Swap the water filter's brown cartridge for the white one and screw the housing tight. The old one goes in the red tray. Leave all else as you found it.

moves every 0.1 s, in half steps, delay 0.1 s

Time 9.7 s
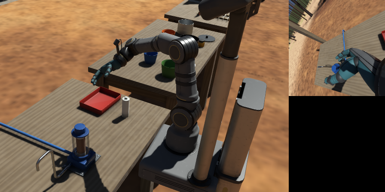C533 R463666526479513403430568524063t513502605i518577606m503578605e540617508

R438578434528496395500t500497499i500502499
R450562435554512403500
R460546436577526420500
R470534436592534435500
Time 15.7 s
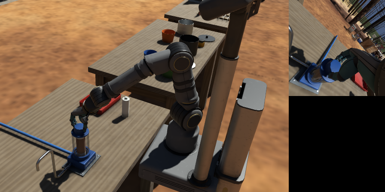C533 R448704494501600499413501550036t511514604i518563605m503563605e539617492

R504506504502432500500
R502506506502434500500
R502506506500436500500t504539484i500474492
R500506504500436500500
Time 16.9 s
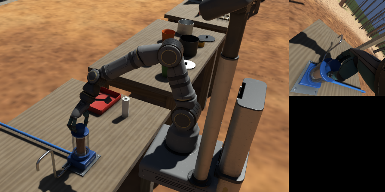C533 R449704494501600501438501422036t513515604i517564605m502563605e530620505

R498504502498356500500
R498504502500356500500
R500504502500356500500
R500504502500358500500t501532490i500478494m501491498
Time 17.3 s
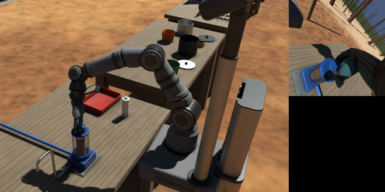C533 R449704494500600500513500401036t513515604i517564605m502563605e515630512

R500504502500376500500t500513498i500491499m501496500
R500504502500400498500t500499500i500501500m500501500
R500504502500434498500t500499500m500501500
Rt500499500i500502500m500502500
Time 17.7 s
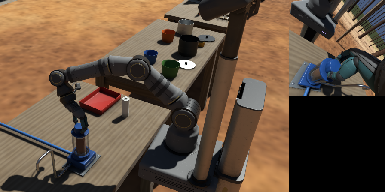C533 R449704494500600500575500433038t513514605i517564605m503564605e503641510

R500502502t500499500i500502500m500502500
Rt500495499i500505500m500505500
Rt499490499i500510500m500510500
Rt499492500i501508500m501508500
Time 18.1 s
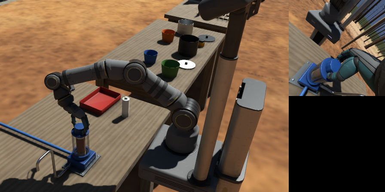C533 R448704494501600500584500445043t514511604i517568605m502567605e501644508

Rt499496500i501503500m501504500
R500498502500502500500i501499500m501500500
R500500502500520500500t500502500i500498500
R500500502500544502500
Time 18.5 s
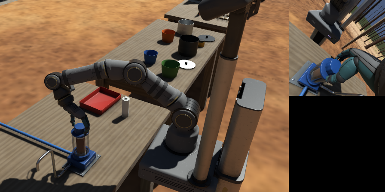C533 R448704494500600500584500445057t513504604i518574605m503574605e501644508

R502500500500580502500
R502498500500608500500
R502498502500630500500
R500498502498638500500e584422499
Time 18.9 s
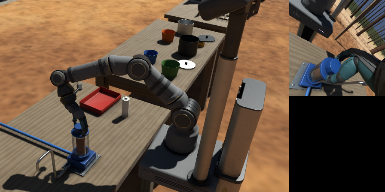C533 R448704494500600501559501419055t513506604i518573605m504573605e506638511

R500498502498642500500
R500498502500642500500
R500500504500642500500
R502500504500642500500
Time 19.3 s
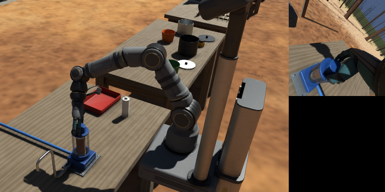C533 R448704494500600500484500401055t513506604i518573605m504573605e520626510

R502500504500642500500
R502500504500640500500
R502500504500618502500
R500498502500594502500
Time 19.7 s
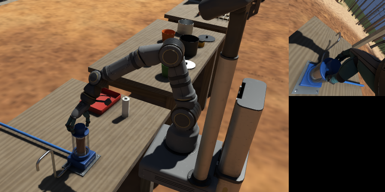C533 R449704494501600500418501443055t513506604i518573605m504573605e535618502

R500498502500574502500
R498498502500564502500
R498498500500562502500
R498498500500562502500
